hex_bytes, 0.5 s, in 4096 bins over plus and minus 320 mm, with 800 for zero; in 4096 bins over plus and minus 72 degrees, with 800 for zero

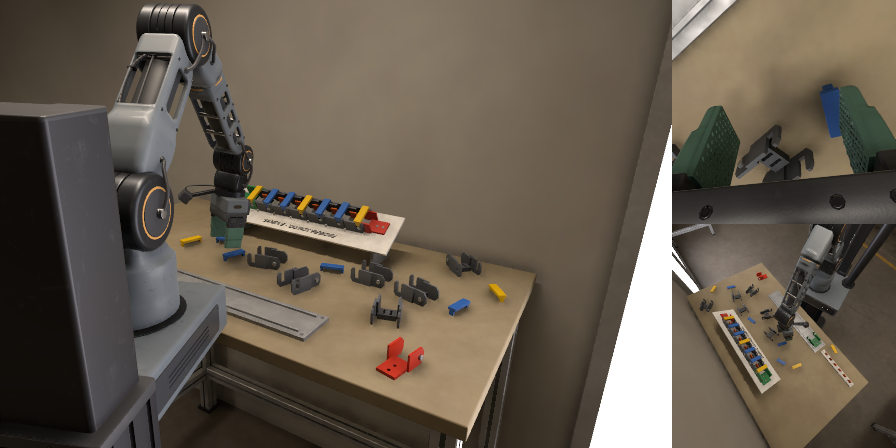R -248 410 1073, -12 99 -8, -57 0 82, 75. Base. Camera 489, 1 33 95, 100 -3 0

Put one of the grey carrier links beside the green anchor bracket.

67E7AA7D274884FC46336800800800
